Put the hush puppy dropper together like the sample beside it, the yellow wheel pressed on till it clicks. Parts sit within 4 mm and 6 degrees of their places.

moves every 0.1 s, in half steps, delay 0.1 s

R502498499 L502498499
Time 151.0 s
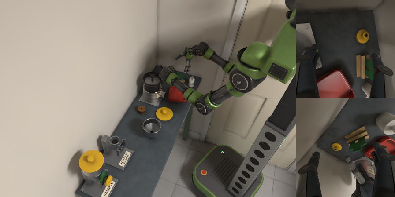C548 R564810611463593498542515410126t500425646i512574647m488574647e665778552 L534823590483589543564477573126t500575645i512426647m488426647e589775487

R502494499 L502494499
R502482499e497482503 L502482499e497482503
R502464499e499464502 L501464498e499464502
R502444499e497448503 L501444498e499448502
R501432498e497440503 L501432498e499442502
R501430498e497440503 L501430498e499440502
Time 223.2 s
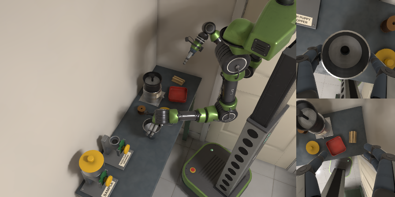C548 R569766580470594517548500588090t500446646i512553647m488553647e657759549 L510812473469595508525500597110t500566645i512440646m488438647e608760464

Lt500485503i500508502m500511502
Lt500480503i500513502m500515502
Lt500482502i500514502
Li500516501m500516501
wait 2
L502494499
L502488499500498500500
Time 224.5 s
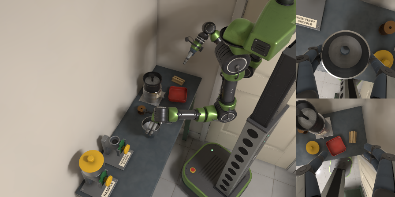C548 R569766580470594517548500588090t500446646i512553647m488553647e657759549 L508806472469595507522500597105t500562646i512441647m488440647e607760463

L434390453500478500500
L424386445500474500500
L418384441500474500500
L417384439501472502500
L417382437499472504500
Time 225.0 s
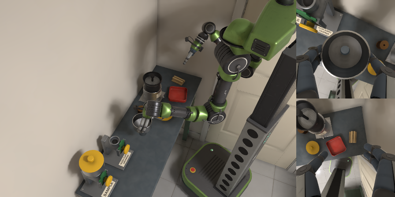C548 R569766580470594517548500588090t500446646i512553647m488553647e657759549 L494785463469595503507500600105t500562646i512441647m488440647e592761461

L416384435500472506500
L414390436498472509500
L411404432498472513500
L411420430497472518500
L415442431495472520500
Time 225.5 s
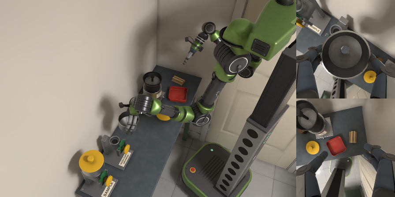C548 R569766580470594517548500588090t500446646i512553647m488553647e657759549 L477765450465593496489500599105t500562646i512441647m488440647e571758455

L426464438496474522500
L444482452495480520500
L463496465497486518500
L481500478
L492500488
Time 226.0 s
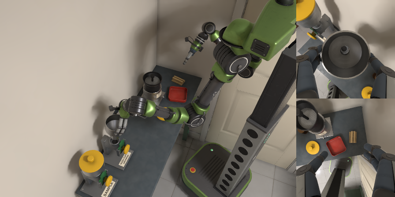C548 R569766580470594517548500588090t500446646i512553647m488553647e657759549 L464760440454588488475500597105t500562646i512441647m488440647e564756452

hold
L502498499499498502500
hold
hold
L504496501
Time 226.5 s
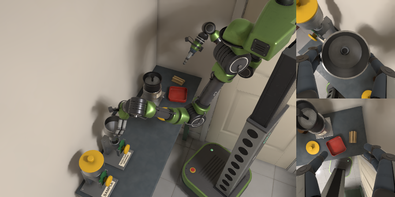C548 R569766580470594517548500588090t500446646i512553647m488553647e657759549 L463760439453587487473500596105t500562646i512441647m488440647e564756452

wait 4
L504496501
hold
hold
L507506502501500502500
L509516502499500504500
L511526503498502507500
L511532503498502509500
